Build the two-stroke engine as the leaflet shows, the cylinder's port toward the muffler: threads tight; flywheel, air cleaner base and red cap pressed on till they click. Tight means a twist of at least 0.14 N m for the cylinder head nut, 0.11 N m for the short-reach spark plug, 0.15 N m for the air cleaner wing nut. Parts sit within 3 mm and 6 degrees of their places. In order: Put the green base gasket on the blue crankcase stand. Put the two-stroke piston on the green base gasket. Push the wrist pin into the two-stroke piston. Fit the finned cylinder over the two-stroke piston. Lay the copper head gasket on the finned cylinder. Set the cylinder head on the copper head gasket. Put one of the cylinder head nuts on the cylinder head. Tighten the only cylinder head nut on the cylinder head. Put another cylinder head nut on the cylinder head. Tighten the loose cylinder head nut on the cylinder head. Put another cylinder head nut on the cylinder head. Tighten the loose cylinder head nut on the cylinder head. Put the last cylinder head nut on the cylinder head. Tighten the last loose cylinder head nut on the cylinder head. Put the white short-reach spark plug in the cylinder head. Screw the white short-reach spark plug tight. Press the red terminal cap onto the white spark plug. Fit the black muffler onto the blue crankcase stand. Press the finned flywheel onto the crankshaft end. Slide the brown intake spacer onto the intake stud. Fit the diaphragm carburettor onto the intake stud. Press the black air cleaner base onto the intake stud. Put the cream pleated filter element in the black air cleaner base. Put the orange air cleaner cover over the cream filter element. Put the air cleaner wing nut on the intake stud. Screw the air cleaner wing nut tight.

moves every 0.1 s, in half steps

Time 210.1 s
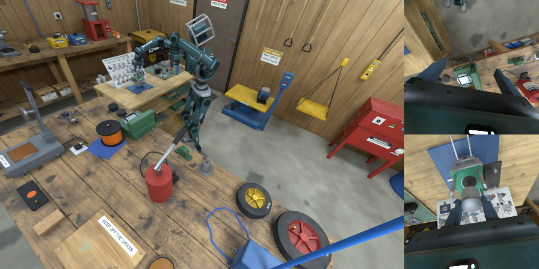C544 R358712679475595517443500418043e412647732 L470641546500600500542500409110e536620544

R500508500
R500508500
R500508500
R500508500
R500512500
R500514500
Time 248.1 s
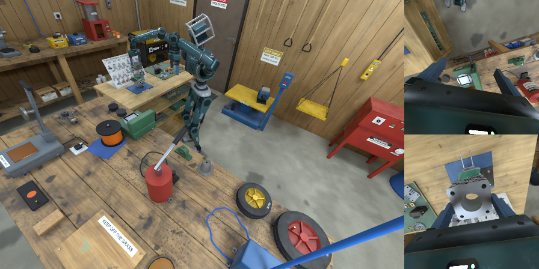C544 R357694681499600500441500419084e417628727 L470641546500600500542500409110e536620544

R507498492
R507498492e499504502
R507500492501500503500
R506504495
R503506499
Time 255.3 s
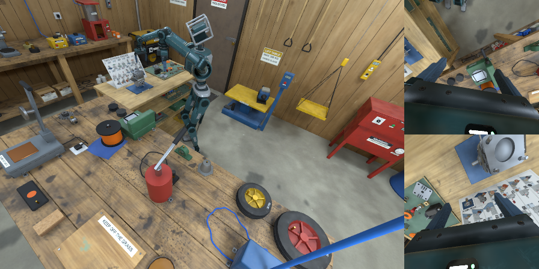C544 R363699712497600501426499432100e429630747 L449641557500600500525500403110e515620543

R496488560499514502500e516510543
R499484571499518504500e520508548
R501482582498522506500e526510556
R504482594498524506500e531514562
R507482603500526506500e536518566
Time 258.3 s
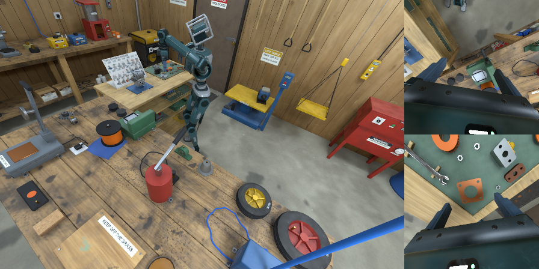C544 R458734833500600500462500593100e512700785 L449641557500600500525500403110e514620543

R506504500
hold
hold
R500528500e510492501
R500556500e513496498
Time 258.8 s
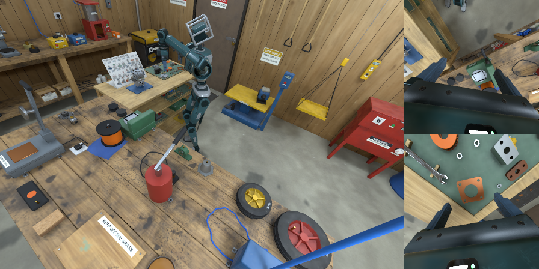C544 R458737833500600500463500593100e513700785 L449641557500600500525500403110e514620543

R501562498498500499500
R498548499500500500504
R498528499
hold
hold
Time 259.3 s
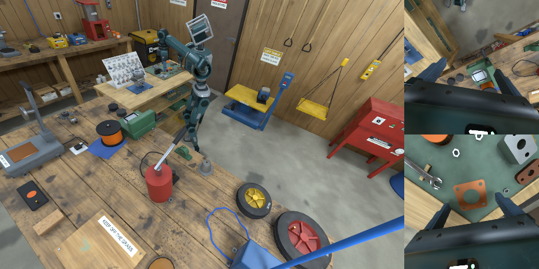C544 R459748833500600500463500593104e514701784 L449641557500600500525500403110e515620543

hold
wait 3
R508504500501500498500
R514512502503500497500
R512524502
R504534501501500498492
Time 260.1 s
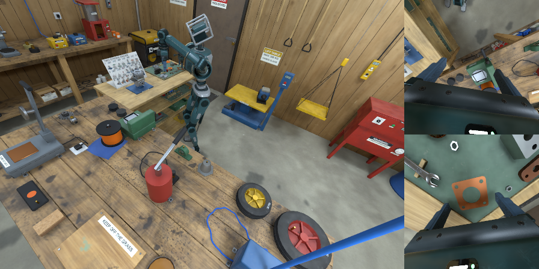C544 R461751833502600502463499593104e515702783 L449641557500600500525500403110e515620543

R500538500
R497536501
R500526500
R500514500
R500506500
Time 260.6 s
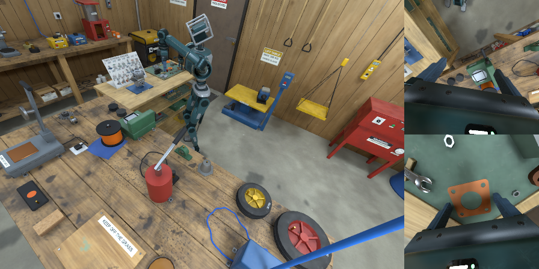C544 R461758833502600501463500593096e514703782 L449641557500600500525500403110e515620543

hold
hold
R500500500502500501477
hold
R500500500500500500500
hold
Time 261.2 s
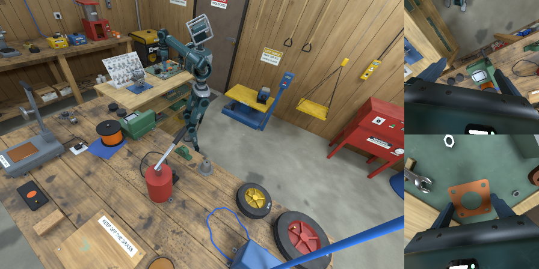C544 R461758833502600502463499593083e515703782 L449641557500600500525500403110e515620543

hold
hold
R498476499
R494450498e498492508
R472446495
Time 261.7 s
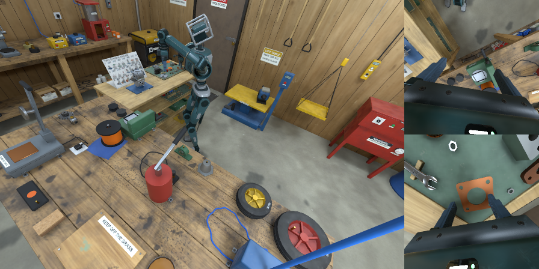C544 R460751833502600502463499593073e515702783 L449641557500600500525500403110e515620543

R462458494
R476480497
hold
hold
R510502514497500503500
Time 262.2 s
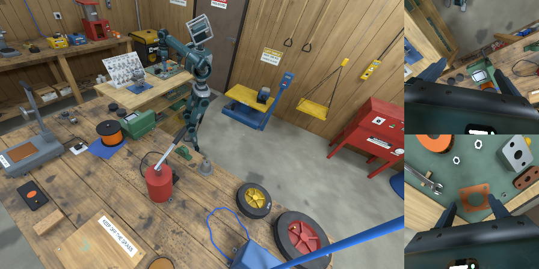C544 R455747833502600502463499593073e511701785 L449641557500600500525500403110e514620543

R517504524496502505500
R514504517
R505502506499500502531
R500500500500500500500
R500500500
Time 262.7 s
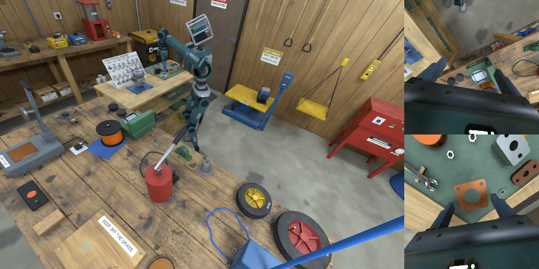C544 R457748836500600500464500593090e512700785 L449641557500600500525500403110e514620543

hold
hold
hold
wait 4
R505502504503500499500
R511508506504500495500
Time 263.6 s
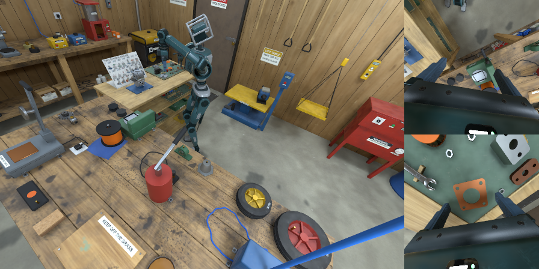C544 R458748836501600501464499593104e512700785 L449641557500600500525500403110e515620543

R510522503
R504532501503500499492
R500538500
R500538500
R500526500
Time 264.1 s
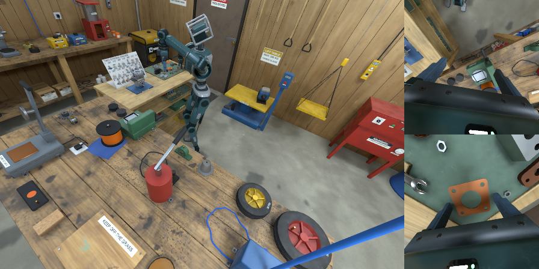C544 R459757836502600502464499593096e512702784 L449641557500600500525500403110e515620543

R500514500
R500506500
hold
R500502500
R500502500500500500478
hold
R500502500500500500500
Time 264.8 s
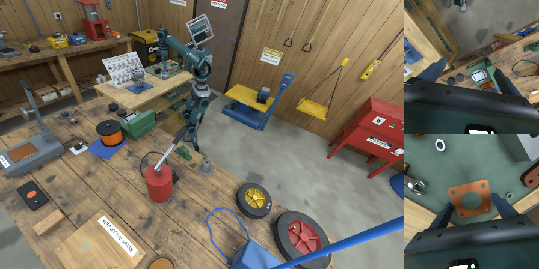C544 R459758836502600502464499593086e512702783 L449641557500600500525500403110e514620543

hold
hold
hold
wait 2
R500502500500500500510
R500502500500500500506
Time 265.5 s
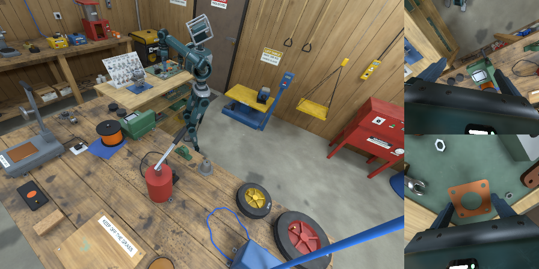C544 R459758836502600502464499593091e512702784 L449641557500600500525500403110e514620543

R500502500
hold
hold
R499504502499500502500
hold
R499504502499500502500
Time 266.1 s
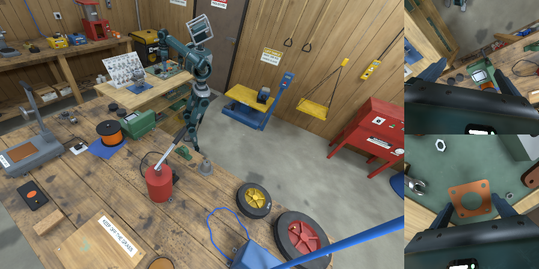C544 R459758836501600501464500593089e512702784 L449641557500600500525500403110e514620543

hold
R500504500500500500484
hold
hold
hold
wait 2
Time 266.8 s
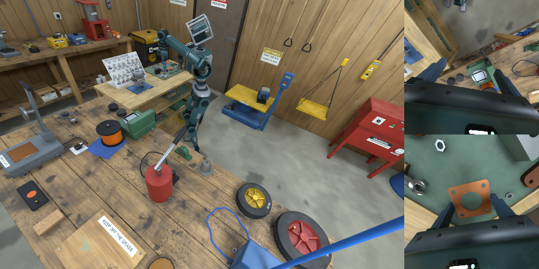C544 R459758836501600501464500593083e512702784 L449641557500600500525500403110e514620543

R498482499
R494458498e501494504
R471446493e484490510
R444450484e466488514
R415456469e450486518
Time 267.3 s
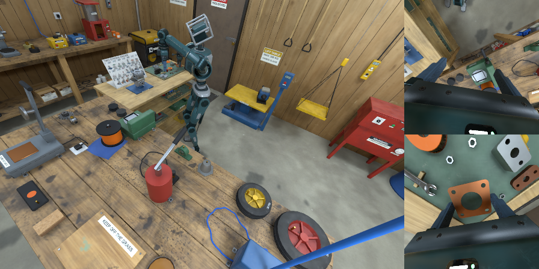C544 R453749835501600501464499593083e509700786 L449641557500600500525500403110e515620543

R395460452e440488517
R391464440e438488512
R396466432e436488509
R403468423e445480510
R407470414e449466515
